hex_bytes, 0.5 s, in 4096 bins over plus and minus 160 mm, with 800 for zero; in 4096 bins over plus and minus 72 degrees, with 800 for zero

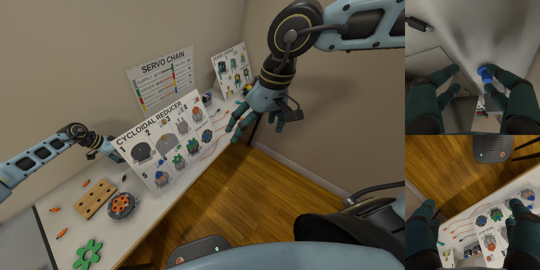R 140 279 262, 0 100 0, -96 0 -26, 112, tips 19 -66 131, 19 66 131, -19 66 131, -19 -66 131. L -352 561 371, 43 87 23, -50 1 87, 42, tips 19 30 131, 19 -28 131, -19 -28 131, -19 28 131. Base. Camera 629, 0 76 65, 100 0 0

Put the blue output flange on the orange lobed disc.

8027FC8008008008000008008008008008008008008008008008008007E68A88BA7CE7D07B69F8800800800800800800800800800800800800800800800
